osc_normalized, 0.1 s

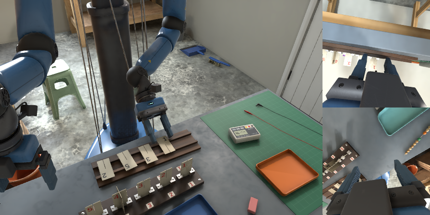R 619 -305 965, 2 0 -100, -26 -97 0, 94. L 475 47 849, 86 12 -50, -13 99 1, 48. Camera 1000 -130 1436, -73 24 -64, 31 95 1

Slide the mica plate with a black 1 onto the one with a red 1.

[0.000, 0.000, 0.000, 0.000, 0.000, 0.000, -1.00, 0.001, 0.000, 0.005, 0.000, 0.000, 0.000, 0.39]
